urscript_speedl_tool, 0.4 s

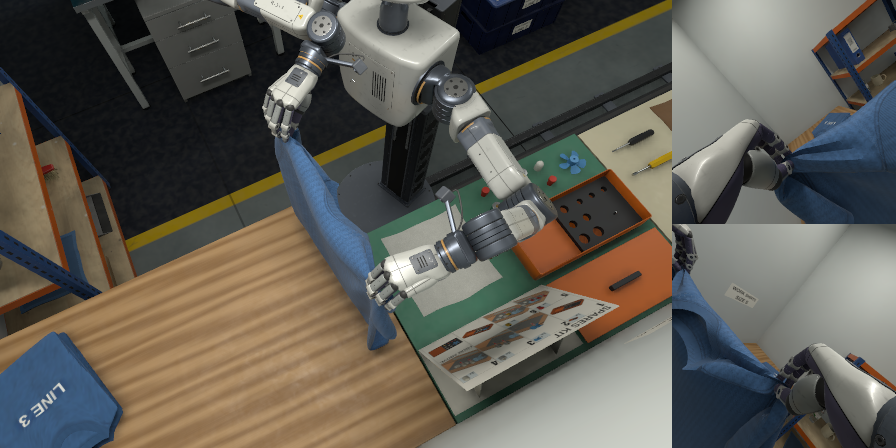R -141 868 624, -28 87 -41, -47 -50 -73, 0, tips 18 44 122, 21 60 126, 4 58 125, -13 52 121, -28 54 109. L 44 868 273, -47 87 -17, 81 50 30, 0, tips 18 -44 123, 22 -61 127, 3 -57 126, -12 -51 122, -28 -53 109. Base. Camera 2201, -4 91 42, 100 4 0

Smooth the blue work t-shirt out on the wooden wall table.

speedl(in_tool([-0.046, 0.024, 0.125, -0.02, -0.04, 0.08]), a=5) # right
rq_move(255) # right
set_thumb([0.000, 0.000, 0.000]) # right
set_index([0.000, 0.000, 0.000]) # right
set_middle([0.000, 0.000, 0.000]) # right
set_ring([0.000, 0.000, 0.000]) # right
set_little([0.000, 0.000, 0.000]) # right
speedl(in_tool([-0.013, -0.038, 0.131, 0.01, -0.03, -0.03]), a=5) # left
rq_move(255) # left
set_thumb([0.000, 0.000, 0.000]) # left
set_index([0.000, 0.000, 0.000]) # left
set_middle([0.000, 0.000, 0.000]) # left
set_ring([0.000, 0.000, 0.000]) # left
set_little([0.000, 0.000, 0.000]) # left
set_base([0.000, 0.000, 0.000])
